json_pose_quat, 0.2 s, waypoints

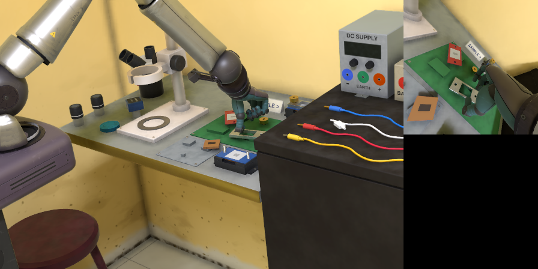R 623 -165 33, 1 1 -100, 98 22 1, 28, tips 16 17 107, 16 77 108, 6 43 74, -10 40 66, -22 39 59. Camera -593 -1151 742, 66 63 -41, 64 -76 -13
{"arm": {"position": [0.623, -0.165, 0.033], "rotation": [0.002, 0.625, 0.780, 0.007], "gripper": 0.028, "thumb": [0.016, 0.017, 0.107], "index": [0.016, 0.077, 0.108], "middle": [0.006, 0.043, 0.074], "ring": [-0.010, 0.040, 0.066], "little": [-0.022, 0.039, 0.059]}}

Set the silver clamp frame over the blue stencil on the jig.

{"arm": {"position": [0.625, -0.164, 0.031], "rotation": [0.003, 0.625, 0.780, 0.008], "gripper": 0.027, "index": [0.016, 0.076, 0.108], "little": [-0.021, 0.040, 0.058]}}
